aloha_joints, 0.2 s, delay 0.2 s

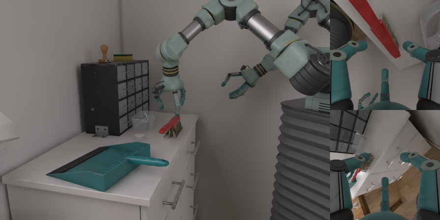R joints 140 -7 -146 121 2 -32 -10, 497 107 158, 53 58 -62, -42 -45 -79, 68, tips 0 -42 146, 36 21 146, -36 21 146. L joints 133 7 130 101 42 70 -58, 465 442 126, 24 -23 -94, 70 71 1, 79, tips 0 48 146, 41 -24 146, -41 -24 146. Torso joints 318. Camera -403 982 357, 84 -49 -23, -50 -87 0
[2.328, 0.126, 2.271, 1.756, 0.740, 1.221, -1.015, 0.56, 0.000, 0.048, 0.146, 0.041, -0.024, 0.146, -0.041, -0.024, 0.146, 2.448, -0.118, -2.554, 2.113, 0.040, -0.559, -0.169, 0.48, 0.000, -0.042, 0.146, 0.036, 0.021, 0.146, -0.036, 0.021, 0.146, 0.318]

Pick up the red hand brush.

[2.308, 0.124, 2.285, 1.761, 0.771, 1.202, -1.022, 0.56, 0.000, 0.047, 0.146, 0.041, -0.024, 0.146, -0.041, -0.024, 0.146, 2.448, -0.116, -2.554, 2.114, 0.040, -0.559, -0.169, 0.48, 0.000, -0.042, 0.146, 0.036, 0.020, 0.146, -0.036, 0.021, 0.146, 0.318]
